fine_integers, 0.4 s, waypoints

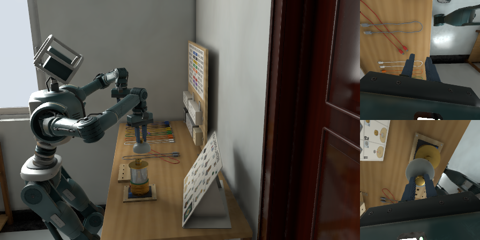R 439 -239 259, 1 1 -100, -86 -50 -1, 22. L 340 231 281, 0 0 -100, -97 26 0, 27. Base. Camera 440 -1783 805, 11 95 -29, 99 -12 -1
43908,-23851,25890,-27150,15597,-104,2189,33995,23112,28080,-19130,24916,48,2664,0,0,0

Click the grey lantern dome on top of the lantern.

42158,-26867,23559,-27171,15741,-93,1232,34028,23094,28098,-19125,24911,54,2664,-25,8,0
